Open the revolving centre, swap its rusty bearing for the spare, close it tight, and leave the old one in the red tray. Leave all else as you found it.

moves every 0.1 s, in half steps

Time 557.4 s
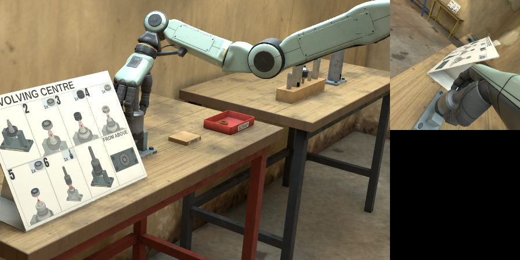C518 R468633690500600500448500415052t520520649i531591650m508592650r487549580e558587686

R500500500500466500500i500494500m500496501
R500500500500492500500t500504499i500497499m500499499
R502500501500520500500t500515498i499494498m500496498r500500497
R502498501500538500500t501524496i499491498m500493497r500500496
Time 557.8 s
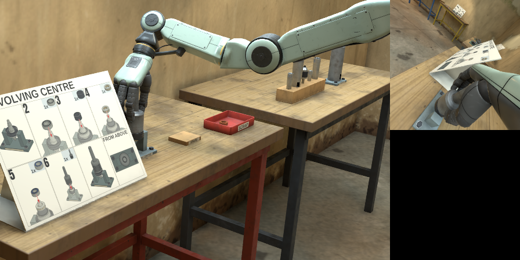C518 R468633690500600500451500413049t518521648i531589650m508590649r487549578e556584687

R500498500500546500500t503524496i499489498m499491498
R500498500500550500500t503523495i499487497m499489497r500500497
R500498500500552500500m499488497r500500497
R500498500500562500500i498486497r500500497
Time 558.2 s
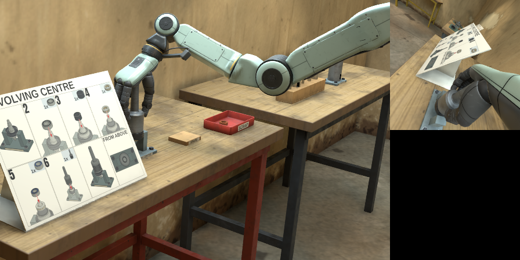C518 R468633690500600500425500434048t519522648i531589650m508589649r487549575e564597683

R500498500500572500500t503523496m500489497r500501497
R502498500500576500500r500501497
R502498500500576502500
R501498498502574500500r500501497
